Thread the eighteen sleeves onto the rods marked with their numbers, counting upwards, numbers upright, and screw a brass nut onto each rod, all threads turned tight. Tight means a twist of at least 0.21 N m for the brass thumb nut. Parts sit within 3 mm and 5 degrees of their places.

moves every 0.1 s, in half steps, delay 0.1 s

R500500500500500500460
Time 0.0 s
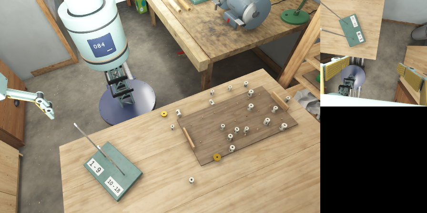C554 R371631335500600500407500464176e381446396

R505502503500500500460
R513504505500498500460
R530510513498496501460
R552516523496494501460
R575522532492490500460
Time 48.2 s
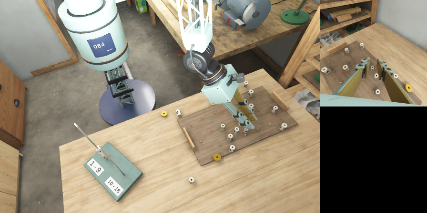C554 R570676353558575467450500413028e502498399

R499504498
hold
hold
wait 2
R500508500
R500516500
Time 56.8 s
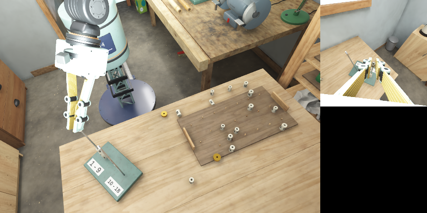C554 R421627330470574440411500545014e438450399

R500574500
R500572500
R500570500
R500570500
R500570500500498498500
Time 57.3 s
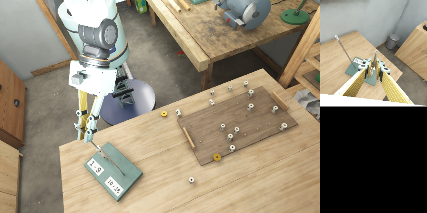C554 R421647330469574440411499545014e446468383

R498564500
R500552500
R500536500
R500526500
R500514500
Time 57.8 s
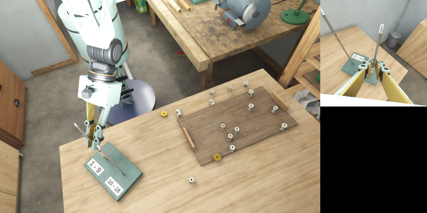C554 R421661330469574441411499545014e449481374

hold
hold
hold
R500500500
hold
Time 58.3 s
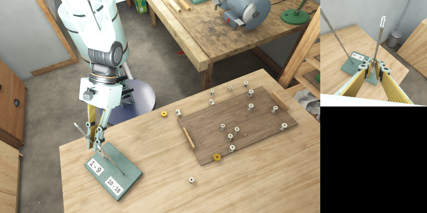C554 R421662330470574440411500545014e449481374

R498500500498500500513
R500500500500500500500
R500500500
hold
hold
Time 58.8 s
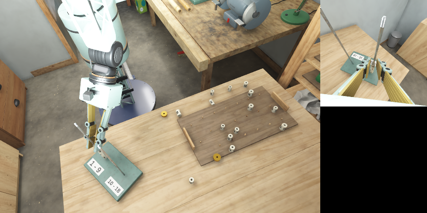C554 R421662330470574440411500545027e449482374

hold
R504500507
R510500519
R521500540
R534500557500498500500
R555500562500492500500
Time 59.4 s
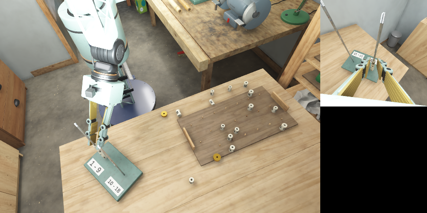C554 R423662335470574440411500545027e453482375

R575502557500484500500
R591506540500478502500
R602506522502474500500
R606508513502470500500
R607506509502466499500
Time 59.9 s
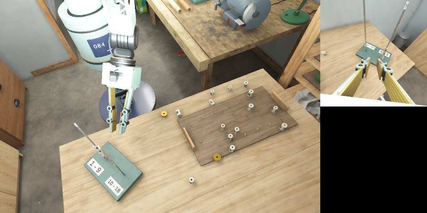C554 R447663347481574435404500528027e476484387

R609506509500464498500
R605504508500462498500
R605506508500460498500
R599506507501460496500
R599504507503460497500
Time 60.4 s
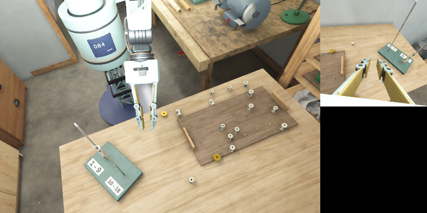C554 R472664350499574432400498499027e485485393

R599504507503460497500
R599504509501460496500
R601506508501460496500
R603504508503460497500
R605504508503460497500
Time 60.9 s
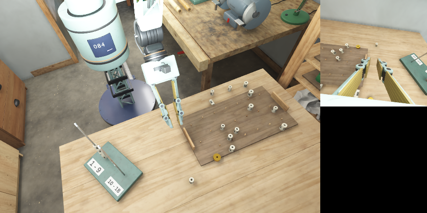C554 R502666353524574437407498462027e490485398

R607504509503460497500
R609506509501462496500
R607508509501466496500
R605512508503468497500
R595522506503474497500
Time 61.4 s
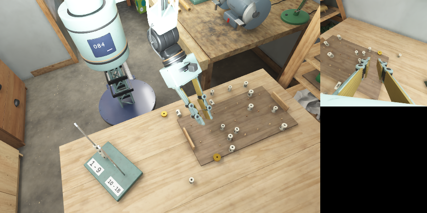C554 R531668356542574448424498436027e495487401

R581530507503480497500
R554534505501486496500
R527530500
R511522498
R504512499
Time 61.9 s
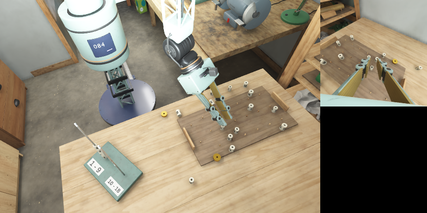C554 R546675357548575454432499427027e501494401

hold
hold
hold
hold
hold
R500508500
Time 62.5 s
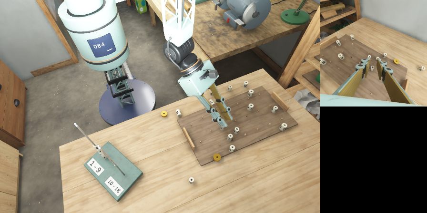C554 R546677357549574454432500427027e501496400

R500516500
R500532500
R500544500
R500544500
R500534500
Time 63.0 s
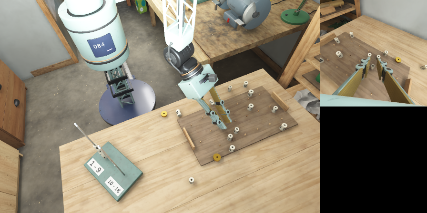C554 R547683357549574454432500427027e503502398

R500518500
R500508500
R500502500
hold
hold
hold
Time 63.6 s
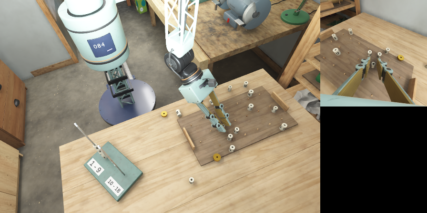C554 R547688357549574454432500427027e505507396

R500500500500500500473
hold
hold
hold
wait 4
R500492500
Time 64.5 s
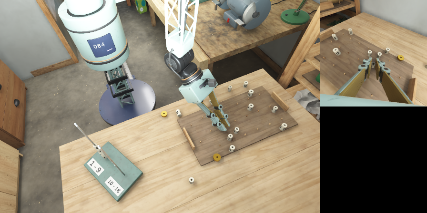C554 R547688357549574454432500427014e505507396

R500480500
R498456500
R494434499502502500500
R476418496502508500500
R459416490500514500500
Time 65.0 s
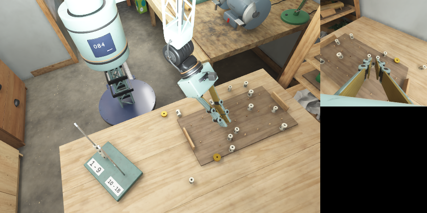C554 R545677357549574454431500428014e502498399

R438426485500518500500
R418440481500522502500
R409448478500526502500
R409450478500528502500
R409450478498532501500
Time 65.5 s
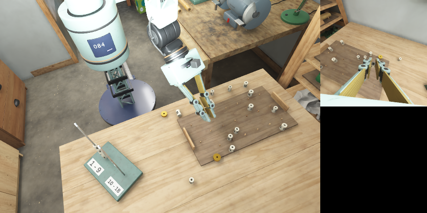C554 R523657352539574446418501443014e486476403

R409450478497534503500
R407452478499534504500
R405452477499536504500
R409450478497536503500
R408450480499538504500
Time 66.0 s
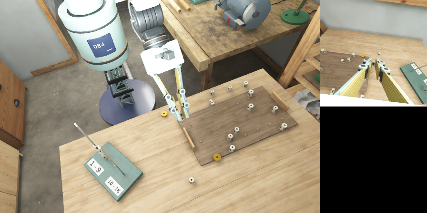C554 R501645347524574438406502467014e477466406

R406450480499538504500
R407450478499538504500
R406452480499538506500
R406452480499538506500
R408450480499536504500
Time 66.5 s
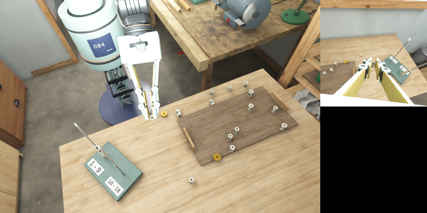C554 R473630341500575434400501501014e462450413

R406450480499536504500
R406452480499534504500
R406452480499532504500
R404452479499530504500
R405454477499528504500
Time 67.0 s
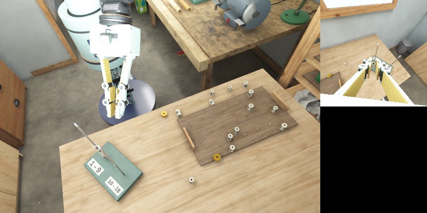C554 R448617336482575437404501529014e446440418

R405460477499526504500
R407464478497522503500
R412474481497516503500
R426486484499510504500
R449502488499506504500
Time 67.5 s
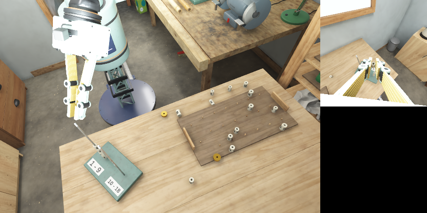C554 R427609331472575440410501543014e434435420

R471514493
R486516497
R494510499
hold
hold
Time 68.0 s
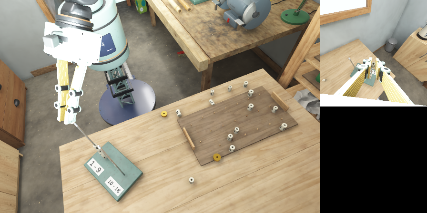C554 R421611330470574440411500545014e431437416

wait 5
R500502500
R500506500
R502510500
R502512500
R500512500
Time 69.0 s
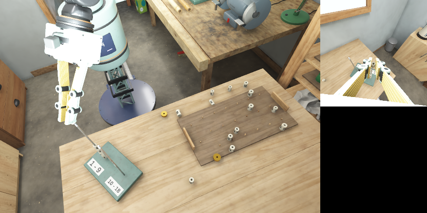C554 R421612330470574440411500545014e432437415

R500512500
R500510500
R500510500
R500508500
hold
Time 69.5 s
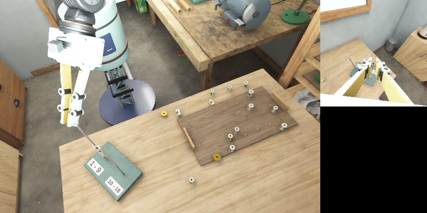C554 R421615330469574440411500545014e433439412

R500502500
hold
hold
R500506500
R500514500
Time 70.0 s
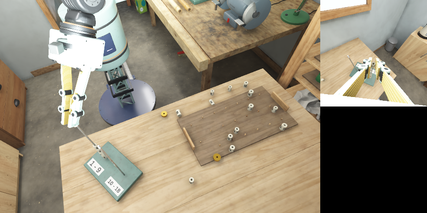C554 R421616330470574440411500545014e433440411

R500530500
R500546500
R500560500
R500568500
R500572500
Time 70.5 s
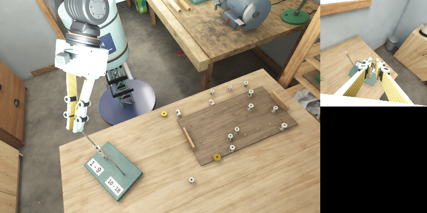C554 R421626330469574440411500545014e437447403

R500572500
R500570500
R500570500
R498564500
R500552500
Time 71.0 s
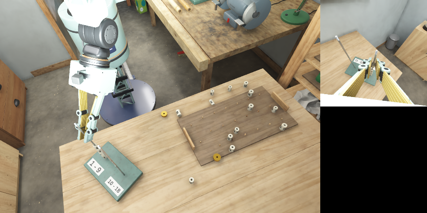C554 R421645330469574440411499545014e444464386

R500536500
R500526500
R500512500
R500506500
hold
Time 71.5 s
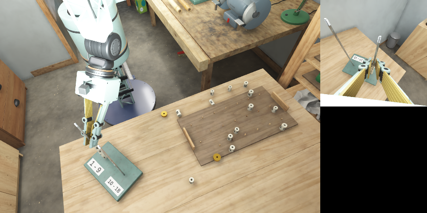C554 R421654330469574440411500545014e447474379

hold
hold
R500500500500500500514
hold
hold
hold
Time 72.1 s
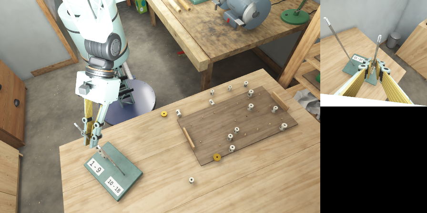C554 R421654330470574440411500545026e447474379

hold
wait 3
R504500507
R510500519
R523498542
R538500565502498499500
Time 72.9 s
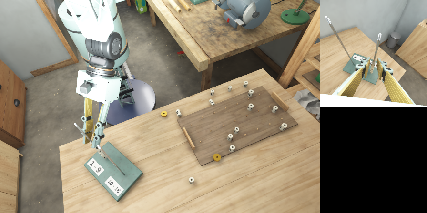C554 R422654333470574440411500545028e451474381

R562506578512484495500
R580512577523470491500
R591514565532458487500
R597516552537450484500
R591516542539444485500
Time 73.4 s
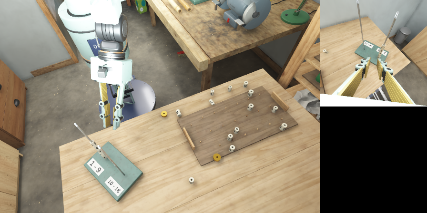C554 R442657352488584447403500523028e456467390

R583514538538440488500
R574510534534438494500
R567510530531438497500
R561508527528438503500
R556508524524436510500
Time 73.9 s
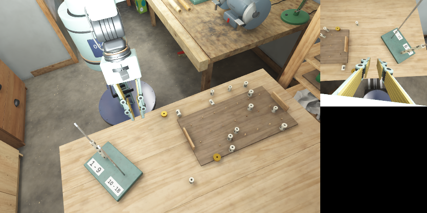C554 R463660362510596474405501470028e451461392

R550506522519438515500
R547508519516440518500
R541508518514444518500
R538512521514448520500
R541512526512448519500
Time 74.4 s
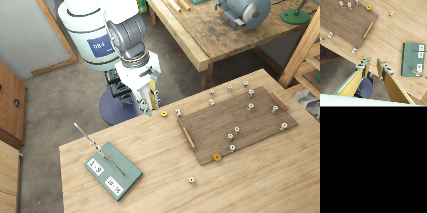C554 R475662367502600494435496424028e461463396

R544508521509444521500
R540506520505440522500
R541508518499440522500
R541506518495440521500
R543506518494440523500
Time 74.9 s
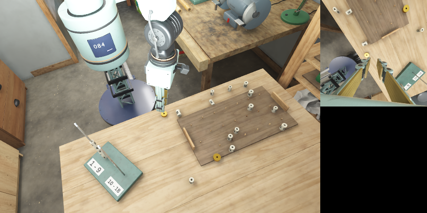C554 R486664372486599496479493402028e475467402

R541506516492442525500
R541506516490442526500
R541506518488442526500
R543506518486442525500
R543506518486440523500
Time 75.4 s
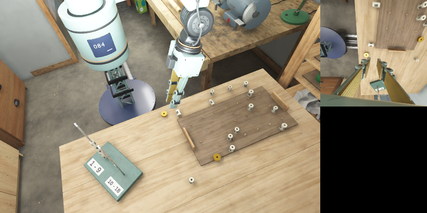C554 R498666377470592475541489410028e500475420

R543506518486440523500
R545506519484440523500
R546506521483440521500
R546508523483440519500
R550508522486440517500
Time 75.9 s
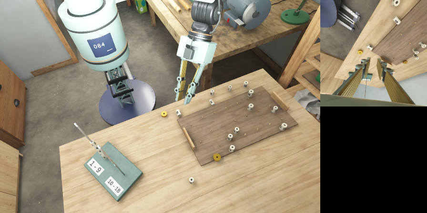C554 R510667382473581447585494448028e517483437

R556510524487438513500
R558510526487436511500
R565514530488436507500
R572518534491438502500
R574528534495444497500
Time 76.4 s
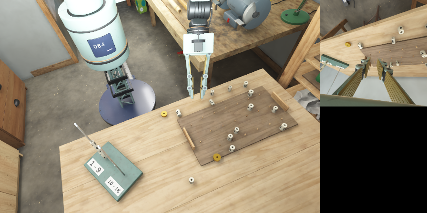C554 R526670389501572431600502503028e528492448

R570536533499450496500
R553542527501464494500
R531540516501482494500
R513530505
R502516500
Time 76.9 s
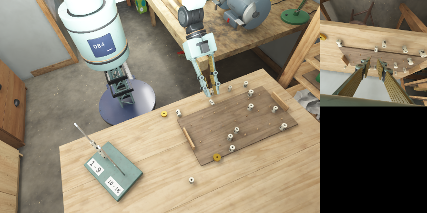C554 R541680396524570433594501534028e535504448

R498504500
hold
hold
hold
hold
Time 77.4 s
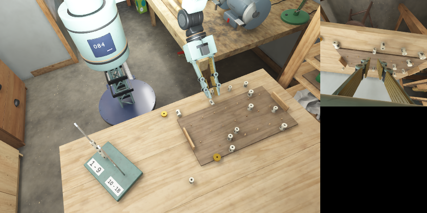C554 R541681396524570433594500534028e535504447

R498508500
R498518500500498500500
R500534500
R500544500
R500542500
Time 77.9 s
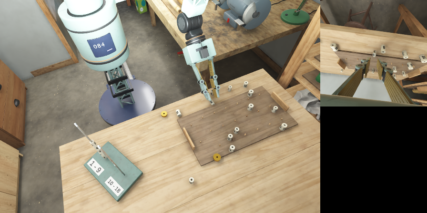C554 R541686396525571434594500535028e536508446

R500532500500498500500
R500520500
hold
hold
hold
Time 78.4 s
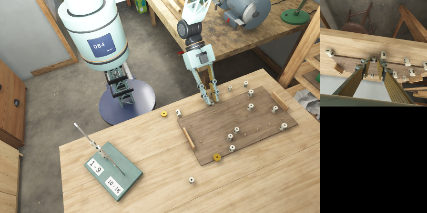C554 R541692396525570434593500536028e539516445

hold
R500502500500500500472
hold
hold
hold
hold
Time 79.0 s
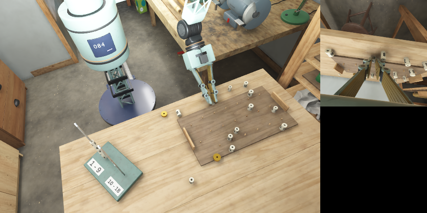C554 R541692396525570434593500536014e539517445

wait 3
R500490500
R498478500
R498452500500502500500
R495432497500506500500
R476418488500520502500
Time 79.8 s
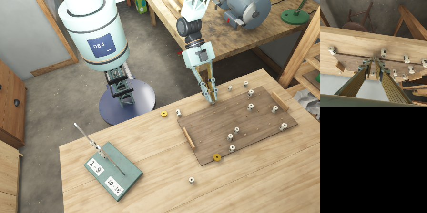C554 R541687396526570434593500536014e537511445

R457416475498536501500
R440428467500550502500
R431444463504560501500
R431456463507564497500
R434462468510566494500
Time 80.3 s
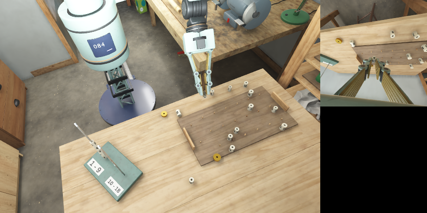C554 R528667389503572430600498503014e526489448

R441466472513564489500
R447470473514562485500
R449470473515562481500
R452472476517560479500
R454474477518558476500
